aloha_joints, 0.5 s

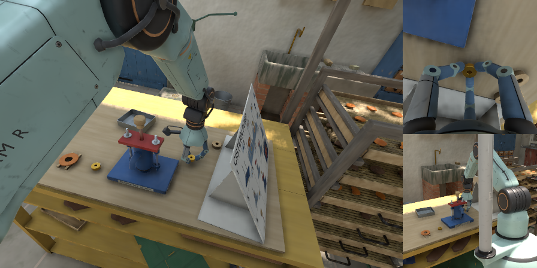R joints 12 50 84 2 41 2, 559 -121 39, -1 0 -100, 97 -26 -1, 23, tips 0 -20 145, 16 9 144, -17 10 145. Torso joints 314. Base. Camera 85 -206 547, 77 10 -63, 21 -97 11
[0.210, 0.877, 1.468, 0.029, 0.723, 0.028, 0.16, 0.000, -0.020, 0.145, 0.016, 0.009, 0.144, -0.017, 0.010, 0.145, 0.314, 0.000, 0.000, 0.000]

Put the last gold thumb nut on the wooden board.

[0.209, 0.896, 1.464, 0.030, 0.705, 0.028, 0.19, 0.000, -0.023, 0.145, 0.019, 0.010, 0.145, -0.020, 0.012, 0.145, 0.314, 0.000, 0.000, 0.000]
